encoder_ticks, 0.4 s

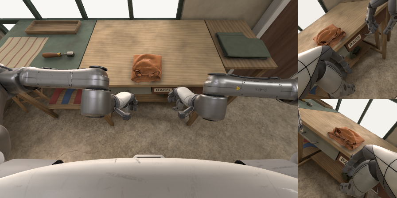R joints 45 61 -64 142 -156 72 -98, 417 -116 848, 6 20 -98, 97 23 11, 26, tips 15 29 134, 25 72 136, 6 72 136, -12 73 132. L joints 53 52 -67 142 -141 82 -99, 369 80 858, -13 -11 -99, -94 32 9, 26, tips 15 -29 134, 25 -72 135, 6 -72 135, -11 -72 131. Torso joints 705. Base. Head 0 59. Camera 122 0 1388, 51 0 -86, 0 -100 0
2557,2739,1320,3667,278,2868,935,26,15,29,134,25,72,136,6,72,136,-12,73,132,2654,2643,1285,3662,443,2977,926,26,15,-29,134,25,-72,135,6,-72,135,-11,-72,131,705,0,0,2048,2049,2718

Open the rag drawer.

2386,2811,1445,3628,175,2715,894,27,15,28,134,25,72,136,6,73,135,-12,73,132,2655,2642,1285,3662,443,2979,927,26,15,-29,134,25,-72,135,6,-72,135,-11,-73,131,704,0,0,2048,2049,2718
